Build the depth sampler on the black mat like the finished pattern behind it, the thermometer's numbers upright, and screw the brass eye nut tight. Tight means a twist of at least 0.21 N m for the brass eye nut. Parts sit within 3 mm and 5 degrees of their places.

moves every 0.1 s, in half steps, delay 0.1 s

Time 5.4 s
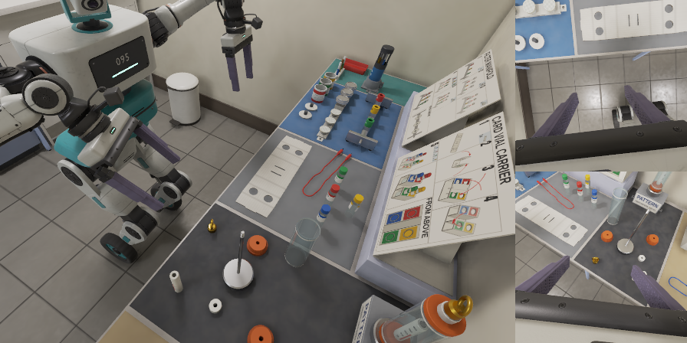C548 R459624349564577497495500400128e355599317 L497629472519598491458500409096e468575551

hold
hold
R500494500 L500494500
R500480500e500478500 L500480500e502488501
R502464501e500462500 L500464500e502472501
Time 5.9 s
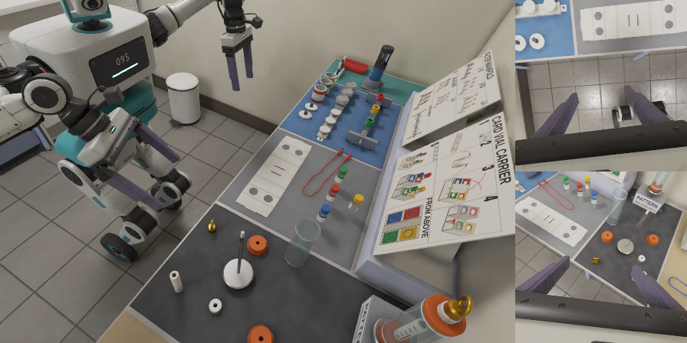C548 R459623349564577497495500400128e355599317 L497628472519598491458500409096e468575551

R500454500e503458500 L500454500e500460500
R500456500e503462500 L500456500e500460500
R500462500e500462500 L500460500e500462500
R500472500e497466500 L500472500e500466503
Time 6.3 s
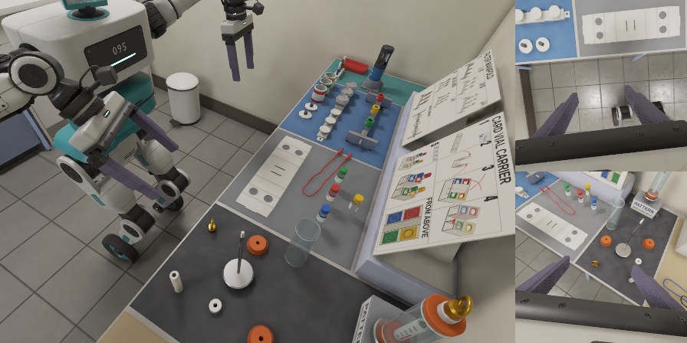C548 R459613349564577497495500400128e355591317 L497619472519598491458500409096e469568550

Re496480499 Le500480503
hold
hold
hold
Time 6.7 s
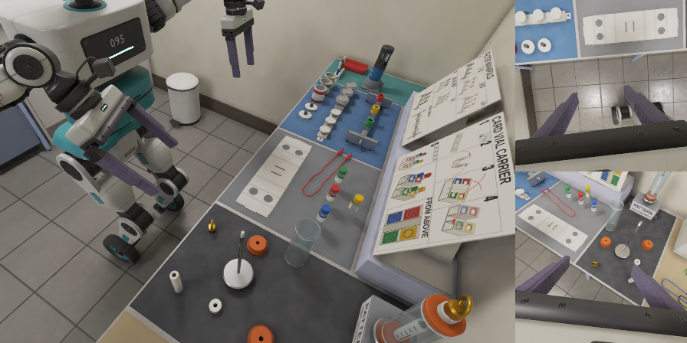C548 R459611349564577497495500400128e354586317 L497617472519598491458500409096e469563551

hold
B501500499
B507500492
B516500479
B527499465
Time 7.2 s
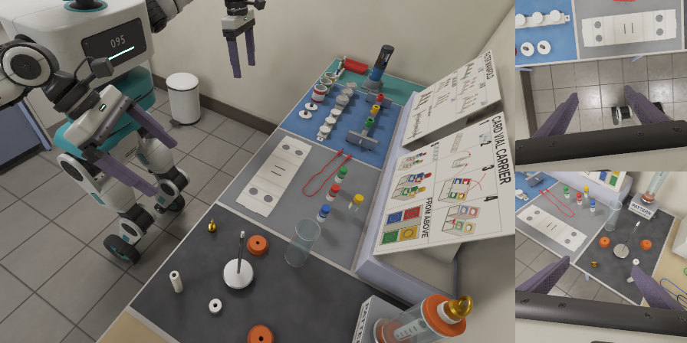C548 R459610347564576495493500400128e354586317 L499616470519598491456500410096e471563549

R501502496 L504502495500502500500 B538498453
B546498442
B552497435
B555496430
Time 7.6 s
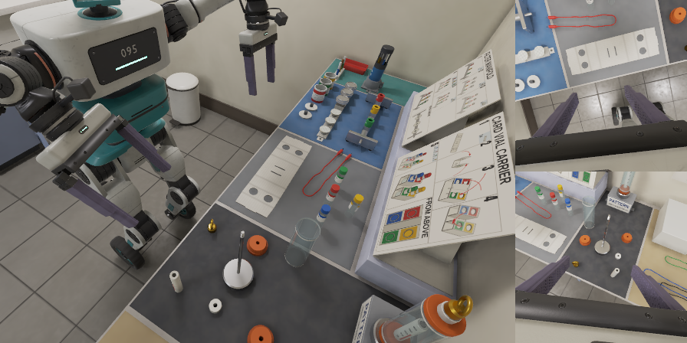C548 R456611323562577484475500403128e347586313 L518616437517598487440500420096e505563519

R498502499 B557496428
B556496428
B553497432
B548497438
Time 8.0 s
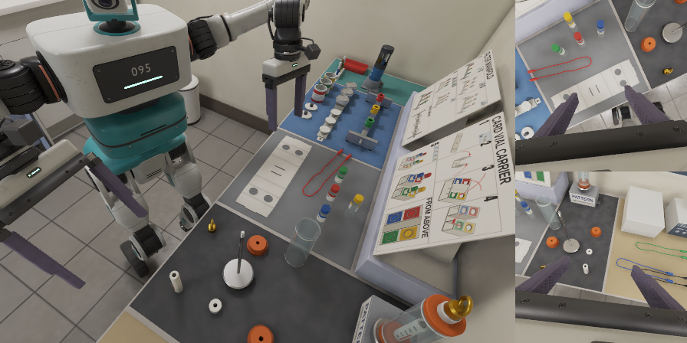C548 R448611299558577472457500410128e340586311 L530617398514598485426500433096e531563487

B541498447
R500498500 B533498458
B523499471
R502498502 L499498504 B512500484
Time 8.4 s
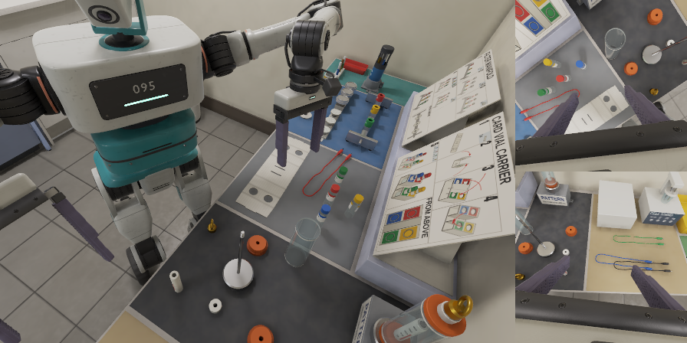C548 R439611281553577464444500417128e333586309 L535617367511598483417500445096e550563452

R501498504
hold
hold
hold
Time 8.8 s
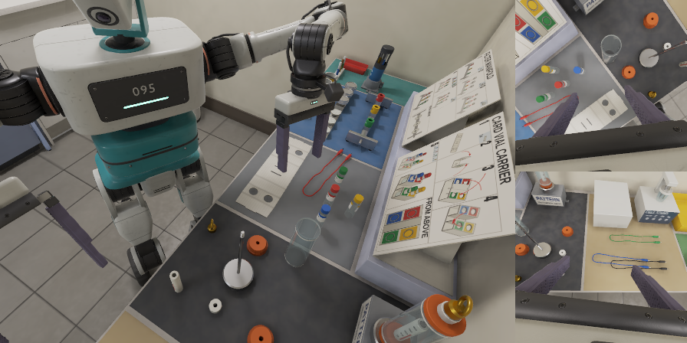C548 R437611280553577463442500418128e332586309 L535616365511598482416500446096e553563446

hold
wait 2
E508502
E532507
E564513
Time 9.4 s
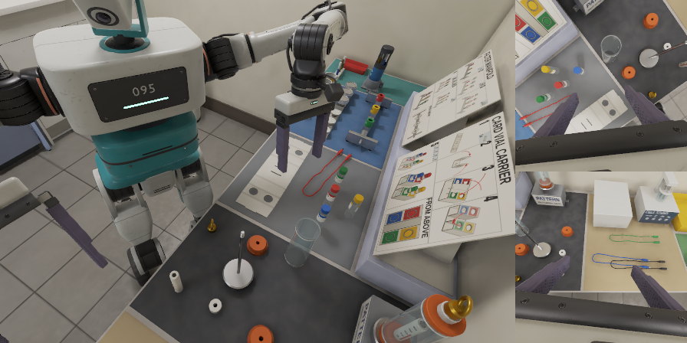C548 R438611280553577463442500418128e332586309 L535616364511598482416500446096e553563446

E592518
E604521
E596519
E568514
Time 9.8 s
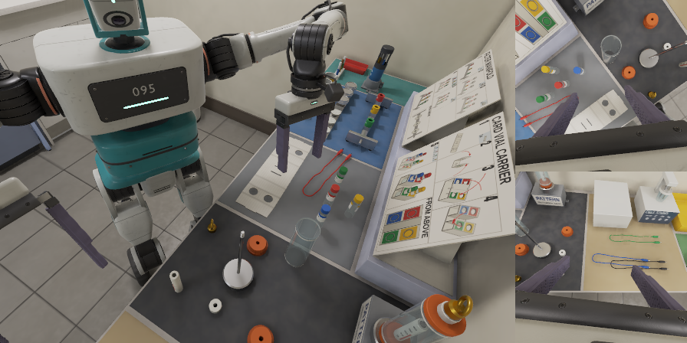C548 R438611280553577463442500418128e332586309 L535616364511598482416500446096e553563446

hold
hold
hold
hold
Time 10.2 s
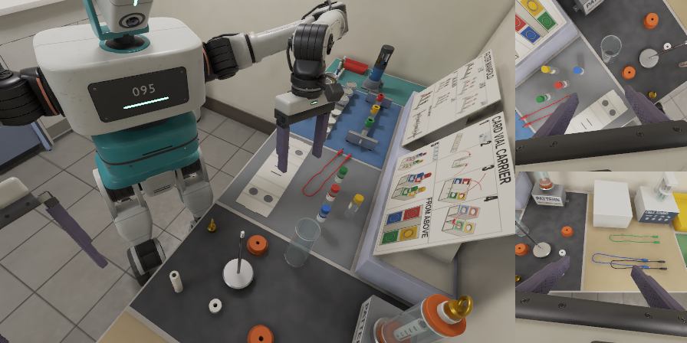C548 R438611280553577463442500418128e332586309 L535616364511598482416500446096e553563446

hold
hold
R502502501 L503500503
R512508510500498500500 L516494512
R526518525500496500500 L531490519
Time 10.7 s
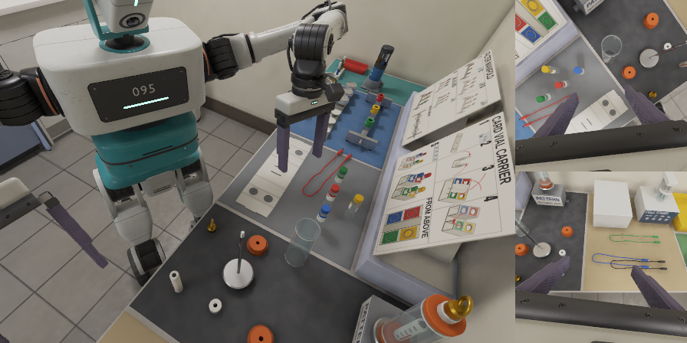C548 R438611280553577463443500418128e332586309 L536616365511598482416500446096e553563446

R550534546500494500500 L539488525
R570546563502492501460 L537488524
R579554571502490501460 L522494514
R581556575500490500460 L507500504
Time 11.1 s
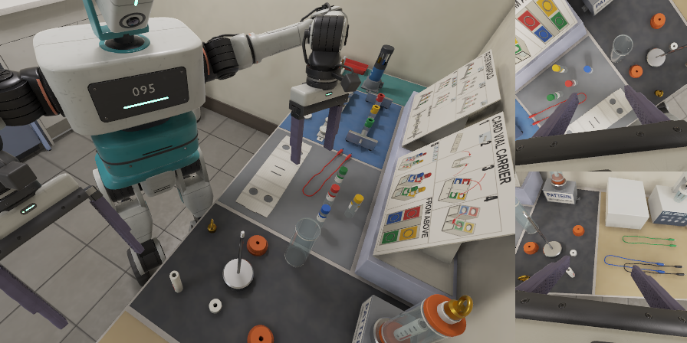C548 R453621293554577467448500415128e345588301 L544614370511598482416499446096e553567452

R582556576500490500500e596512462
R582556576502490501500e605512467 L500500500
R582556576502488501470e609522478
R582556576500488500500e614526487
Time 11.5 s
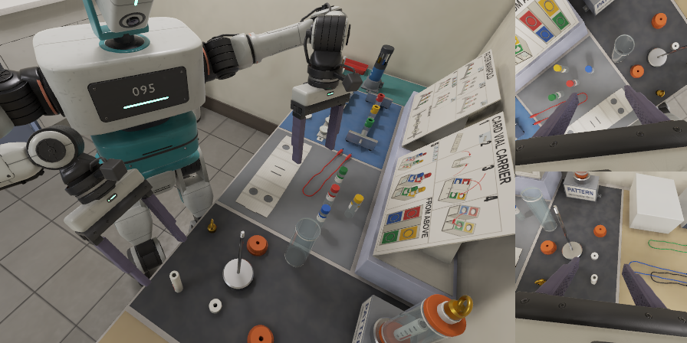C548 R469632308555578471453500411082e362590295 L544614370511598482416500446096e553567452

R582556576500490500500
R582556576501488498500
R581558575501488498500
R583556572500488500500e598536521
